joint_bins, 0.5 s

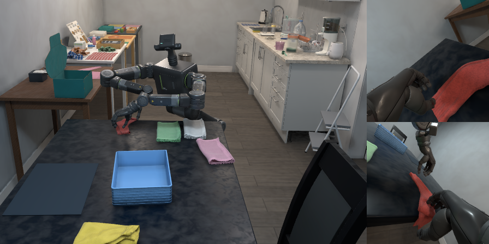R joints 101 23 -110 140 14 -103 111, 431 -28 770, 40 6 -91, 90 13 41, 71, tips 15 5 125, 21 89 125, 4 92 125, -13 90 122, -27 90 109. L joints 101 40 -88 91 85 -41 3, 636 83 812, 14 -16 -98, -65 73 -21, 29, tips 15 -25 124, 21 -69 125, 4 -69 125, -12 -69 122, -28 -71 109. Torso joints 133. Base. Camera 1905 1646 1632, -71 -60 -37, -65 76 2

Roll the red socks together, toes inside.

122 119 104 131 89 107 140 164 129 131 128 128 125 128 128 126 128 128 124 127 128 124 129 128 128 128 128 128 128 128 77 128 128 128 128 128 128 128 128 128 128 128 128 128 128 128 128 128 128 128
